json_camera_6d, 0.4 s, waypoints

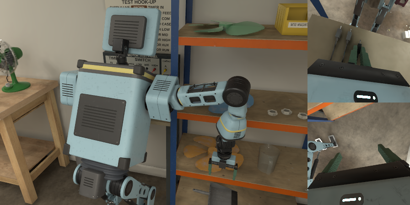R 353 374 1259, 3 90 43, 93 13 -34, 110. L -33 57 1635, -15 96 -25, -97 -9 22, 11. Base. Camera 1611, -3 -90 -44
{"right": {"position": [0.353, 0.374, 1.259], "rotation": [0.366, -0.414, 0.833, 0.930, 0.130, -0.344], "gripper": 0.110}, "left": {"position": [-0.033, 0.057, 1.635], "rotation": [-0.188, -0.279, -0.942, -0.971, -0.090, 0.221], "gripper": 0.011}, "base": [0.000, 0.000, 0.000]}

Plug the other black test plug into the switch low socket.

{"right": {"position": [0.353, 0.373, 1.258], "rotation": [0.372, -0.416, 0.830, 0.927, 0.129, -0.351], "gripper": 0.110}, "left": {"position": [-0.054, 0.030, 1.569], "rotation": [-0.114, -0.270, -0.956, -0.990, -0.045, 0.130], "gripper": 0.000}, "base": [0.000, 0.000, 0.000]}
